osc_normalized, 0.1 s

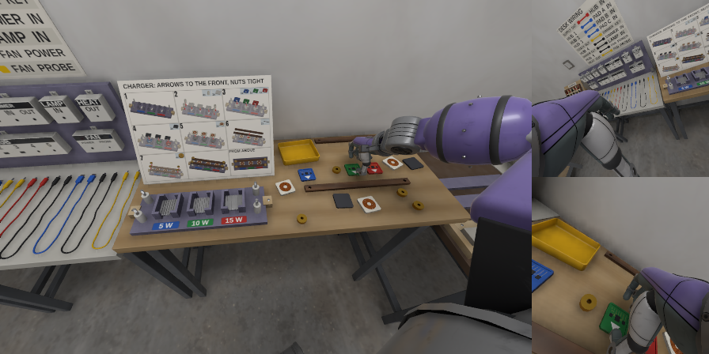R 394 -535 30, 0 0 -100, 88 -48 0, 34, tips 15 13 110, 16 80 111, 6 44 74, -10 40 66. L 240 360 377, 0 0 -100, -100 0 0, 96, tips 15 12 123, 21 -106 124, 4 -106 125, -13 -107 122. Base. Head -32 49. Camera 149 -41 502, 56 -35 -75, -53 -85 0

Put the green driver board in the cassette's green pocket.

[-0.002, -0.005, -0.002, 0.000, 0.000, 0.000, 0.30, 0.000, 0.000, 0.000, 0.000, 0.000, 0.000, 0.000, 0.000, 0.000, 0.000, 0.000, 0.000, 0.000, 0.000, 0.000, 0.000, 0.000, 0.000, -1.00, 0.000, 0.000, 0.000, 0.000, 0.000, 0.000, 0.000, 0.000, 0.000, 0.000, 0.000, 0.000, 0.000, 0.000, 0.000, 0.000, 0.000]
